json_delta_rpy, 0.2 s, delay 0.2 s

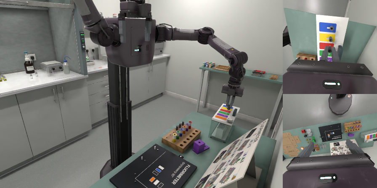R 392 -266 587, 0 0 -100, 0 100 0, 110. L 577 337 185, 0 0 -100, 99 17 0, 12. Base. Camera 904 -712 639, -68 63 -38, 68 74 2

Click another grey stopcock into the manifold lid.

{"left": {"position": {"x": 0.3, "y": -0.6, "z": -2.0}, "grip": 0.06}}
